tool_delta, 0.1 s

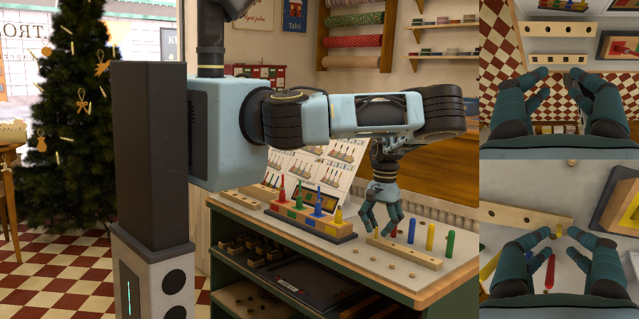R 385 430 1055, 0 100 0, -76 0 65, 23, tips 19 -20 131, 19 19 131, -19 19 131, -19 -19 131. L 16 286 1378, 0 100 -1, 61 -1 -79, 30, tips 18 23 131, 19 -23 131, -19 -23 131, -19 23 131. Base. Camera 481, 0 23 97, 100 -1 0

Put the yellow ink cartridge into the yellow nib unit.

R500500500500500500494t500505500i500495500m500495500r500505500 L500500500500500500499t500501500i500500500m500500500r500500500 B500500500
